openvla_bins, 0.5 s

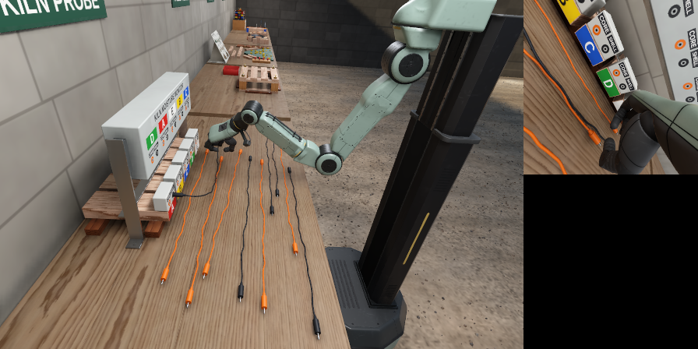R -174 -102 1217, -6 49 87, -100 -5 -4, 9, tips 22 36 129, 23 77 131, 8 52 89, -13 48 79. Base. Camera 622, 6 -84 -53

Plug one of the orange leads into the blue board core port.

128 129 131 126 126 126 21 128 128 128 128 128 128 128 128 128 128 128 128 128 128 128
